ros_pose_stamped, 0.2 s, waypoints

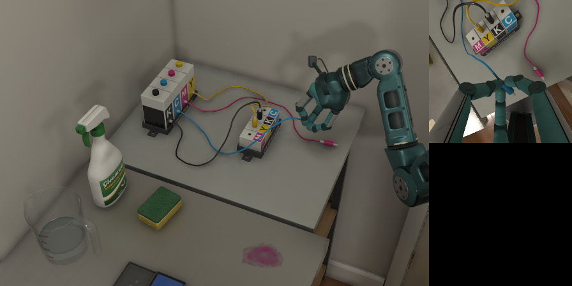R 502 30 982, 29 23 -93, -52 -78 -35, 6, tips 0 -6 150, 15 9 153, -8 5 150. Base. Camera -271 784 1960, 60 -38 -70, -55 -84 -2
pose: {position: {x: 0.5019, y: 0.0296, z: 0.9816}, orientation: {x: -0.938, y: 0.292, z: -0.105, w: 0.155}}
gripper: {position: 0.0056}
thumb: {thumb_x: 0.0000, thumb_y: -0.0064, thumb_z: 0.1496}
index: {index_x: 0.0150, index_y: 0.0086, index_z: 0.1530}
middle: {middle_x: -0.0084, middle_y: 0.0048, middle_z: 0.1502}
base: {forward: 0.0000, left: 0.0000, turn_left: 0.000}

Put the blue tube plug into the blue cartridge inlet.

pose: {position: {x: 0.5524, y: 0.0327, z: 1.0199}, orientation: {x: -0.907, y: 0.261, z: -0.185, w: 0.273}}
gripper: {position: 0.0008}
thumb: {thumb_x: 0.0000, thumb_y: 0.0007, thumb_z: 0.1454}
index: {index_x: -0.0049, index_y: -0.0022, index_z: 0.1419}
middle: {middle_x: 0.0045, middle_y: -0.0022, middle_z: 0.1423}
base: {forward: 0.0002, left: 0.0000, turn_left: 0.000}
